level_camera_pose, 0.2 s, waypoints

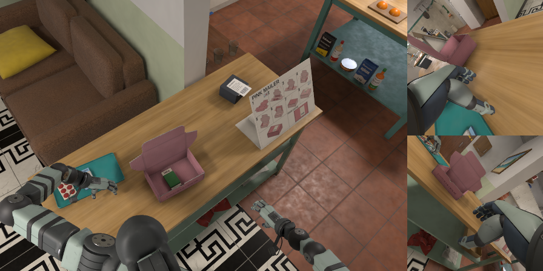R 263 1138 390, -18 94 29, -52 -35 78, 61, tips 12 2 104, 18 76 105, 3 76 105, -10 76 102. L -365 1252 513, 3 99 -12, -96 -1 -28, 76, tips 12 5 104, 17 -83 105, 3 -83 105, -11 -84 102. Base. Camera 2120, 4 83 55, 100 -5 0
R566785348482594529448465578061t500500500i500500500m500500500r500500500 L409813378503599488404499472076t500500500i500500500m500500500r500500500 B500500500

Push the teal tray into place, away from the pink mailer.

R566785347482594530448465578061 L404821383501600491405499470076t500499500i500499500
